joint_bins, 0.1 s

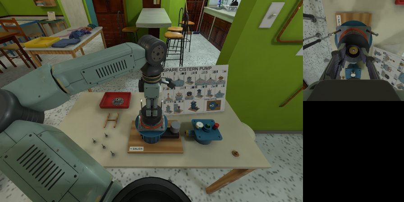R joints -67 110 68 122 62 97 29, 589 -1 225, 0 0 -100, 100 0 0, 40. Torso joints 619. Base. Head 0 43. Camera 239 0 594, 73 0 -68, 0 -100 0

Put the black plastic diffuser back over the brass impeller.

128 127 129 129 129 128 128 64 128 128 128 128 128 128
